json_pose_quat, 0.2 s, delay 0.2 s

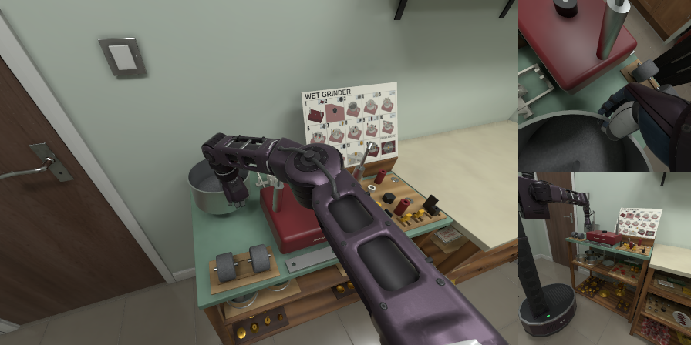R 592 44 933, 54 13 -83, -69 -49 -53, 8, tips 11 35 100, 16 53 106, 2 59 107, -11 57 103, -23 47 91. Base. Head -2 40. Camera 141 -4 1400, 76 -3 -65, -4 -100 0
{"arm": {"position": [0.592, 0.044, 0.933], "rotation": [0.197, -0.837, 0.464, -0.214], "gripper": 0.008, "thumb": [0.011, 0.035, 0.100], "index": [0.016, 0.053, 0.106], "middle": [0.002, 0.059, 0.107], "ring": [-0.011, 0.057, 0.103], "little": [-0.023, 0.047, 0.091]}, "base": [0.000, 0.000, 0.000], "head": [-0.043, 0.697]}

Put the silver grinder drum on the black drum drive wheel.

{"arm": {"position": [0.581, 0.043, 0.994], "rotation": [0.224, -0.823, 0.470, -0.227], "gripper": 0.000, "thumb": [0.017, 0.056, 0.090], "index": [0.016, 0.029, 0.096], "middle": [0.003, 0.043, 0.101], "ring": [-0.010, 0.050, 0.101], "little": [-0.022, 0.045, 0.091]}}
